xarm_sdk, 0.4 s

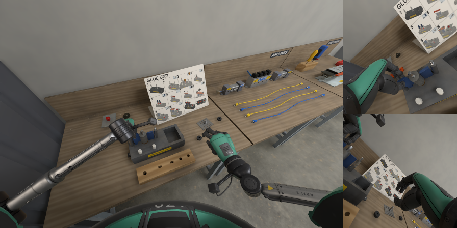R 365 -168 184, 70 11 -71, 65 31 69, 19, tips 15 30 124, 24 64 125, 6 64 125, -10 40 66, -22 39 59. L 420 167 149, 4 1 -100, -93 -36 -4, 3, tips 15 -36 124, 23 -54 126, 6 -55 125, -10 -43 56, -22 -42 51. Base. Head -2 47. Camera 82 -2 658, 68 -2 -74, -3 -100 0
right.set_servo_cartesian([365.3, -168.2, 184.1, 135.7, 8.3, 107.1])
right.set_gripper_position(172)
right.move_thumb(15.0, 29.6, 124.2)
right.move_index(23.9, 63.8, 124.9)
right.move_middle(6.5, 64.1, 125.3)
right.move_ring(-9.8, 40.1, 66.2)
right.move_little(-21.5, 39.4, 59.2)
left.set_servo_cartesian([420.2, 166.6, 148.9, -177.7, -0.4, -69.2])
left.set_gripper_position(29)
left.move_thumb(14.9, -36.2, 124.2)
left.move_index(23.5, -54.3, 125.7)
left.move_middle(6.4, -54.7, 125.1)
left.move_ring(-10.5, -42.7, 56.0)
left.move_little(-22.1, -41.9, 51.1)
base.move(0.0, 0.0, 0.0)
head.move(-1.8, 47.1)

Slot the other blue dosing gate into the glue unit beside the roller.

right.set_gripper_position(175)
right.move_ring(-9.9, 40.0, 65.9)
right.move_little(-21.5, 38.9, 59.2)
left.set_servo_cartesian([419.6, 166.6, 140.1, -177.8, -0.5, -69.2])
left.set_gripper_position(0)
left.move_thumb(15.9, -51.2, 119.2)
left.move_index(22.2, -47.0, 122.9)
left.move_middle(5.5, -48.7, 123.1)
left.move_ring(-10.6, -42.9, 55.7)
left.move_little(-21.7, -42.0, 51.2)
base.move(0.0, 0.2, 0.0)
